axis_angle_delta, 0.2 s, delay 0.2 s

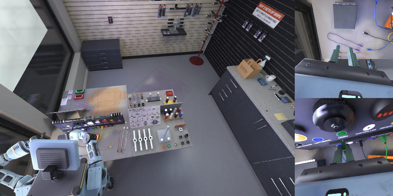R 593 120 135, 61 1 -79, 1 -100 0, 12. L 412 317 247, 7 -2 -100, -19 -98 1, 26. Base. Camera -70 -601 1642, 56 -11 -82, -15 -99 3

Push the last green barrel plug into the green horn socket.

right position: 0.2 0.0 0.0; rotation: 0.49 0.08 -0.87 0.1; gripper: 0.0
left position: 0.0 0.0 0.0; rotation: 0.59 -0.79 -0.16 0.1
base: 0.0 0.0 0.0
